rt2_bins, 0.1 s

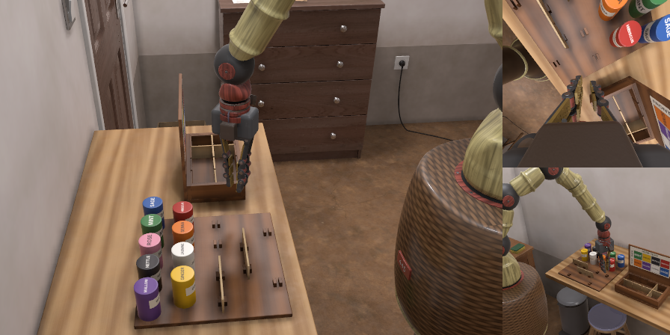R 505 -269 117, 0 0 -100, 88 -48 0, 16. Base. Camera 623 752 809, -12 -83 -54, -99 15 0

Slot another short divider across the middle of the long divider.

0 128 141 128 127 129 144 224 128 128 128
